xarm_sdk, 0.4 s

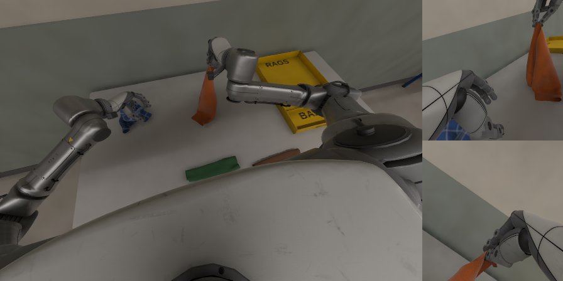R 633 -190 1079, 53 5 -85, 85 1 53, 0, tips 17 42 135, 26 52 135, 6 52 136, -11 47 60. L 564 137 965, 1 -37 -93, -90 40 -17, 49, tips 13 -18 134, 25 -83 136, 6 -84 135, -11 -44 71. Base. Camera 114 -19 1461, 41 -14 -90, -31 -95 0
right.set_servo_cartesian([633.5, -189.6, 1078.8, 148.0, -2.1, 92.2])
right.set_gripper_position(0)
right.move_thumb(17.0, 41.9, 135.4)
right.move_index(25.9, 52.5, 135.2)
right.move_middle(5.6, 51.7, 135.6)
right.move_ring(-10.9, 46.7, 60.5)
left.set_servo_cartesian([563.8, 137.1, 964.8, -169.7, -19.5, -117.6])
left.set_gripper_position(404)
left.move_thumb(13.2, -17.9, 134.1)
left.move_index(25.2, -83.3, 135.7)
left.move_middle(6.5, -83.6, 135.2)
left.move_ring(-10.8, -43.5, 71.4)
base.move(0.0, 0.0, 0.0)

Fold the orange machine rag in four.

right.set_servo_cartesian([633.2, -232.4, 1045.0, 149.8, -3.3, 93.9])
right.move_thumb(19.7, 63.4, 127.7)
right.move_index(22.5, 42.7, 131.3)
right.move_middle(5.4, 42.6, 130.3)
right.move_ring(-10.9, 46.8, 60.5)
left.set_servo_cartesian([561.6, 116.2, 960.4, -169.4, -15.6, -117.1])
left.set_gripper_position(403)
left.move_thumb(13.1, -18.1, 134.1)
left.move_ring(-10.8, -43.0, 71.0)
